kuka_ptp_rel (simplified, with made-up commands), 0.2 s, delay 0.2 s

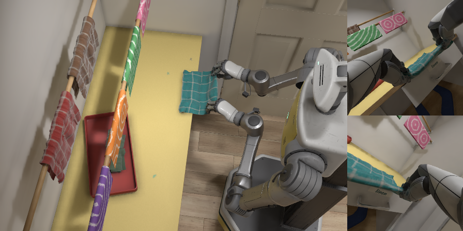R joints -24 40 -25 118 -61 -42 95, 454 -363 785, 63 -16 -76, 74 -18 65, 0, tips 17 41 135, 25 55 136, 7 55 136, -12 52 131. L joints 22 6 -86 96 -55 -75 86, 428 -177 786, 62 -21 -76, -72 24 -65, 0, tips 17 -41 135, 27 -53 135, 6 -57 137, -11 -48 129. Torso joints 701. Base. Camera 349 765 2441, 13 -46 -88, -96 -27 0

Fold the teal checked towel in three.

R: PTP_REL {A1 3.97, A2 4.08, A3 -1.74, A4 4.14, A5 11.26, A6 -5.81, A7 -5.79}
L: PTP_REL {A1 1.36, A2 -1.43, A3 2.85, A4 2.62, A5 6.68, A6 -3.30, A7 -5.25}
